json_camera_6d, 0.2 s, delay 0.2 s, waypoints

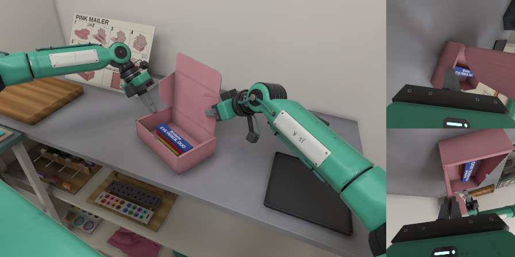R 54 -49 762, -58 11 81, -74 34 -58, 7. L -141 -69 879, 50 82 27, 69 -19 -69, 0. Base. Camera 1423, 4 -79 -61
{"right": {"position": [0.054, -0.049, 0.762], "rotation": [0.336, 0.935, 0.113, -0.745, 0.337, -0.576], "gripper": 0.007}, "left": {"position": [-0.141, -0.069, 0.879], "rotation": [0.520, -0.536, 0.665, 0.694, -0.189, -0.695], "gripper": 0.000}, "base": [0.000, 0.000, 0.000]}

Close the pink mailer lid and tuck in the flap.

{"right": {"position": [0.060, -0.053, 0.753], "rotation": [0.329, 0.939, 0.105, -0.752, 0.327, -0.572], "gripper": 0.047}, "left": {"position": [-0.141, -0.061, 0.884], "rotation": [0.517, -0.536, 0.668, 0.703, -0.179, -0.688], "gripper": 0.000}, "base": [0.000, 0.000, -0.001]}
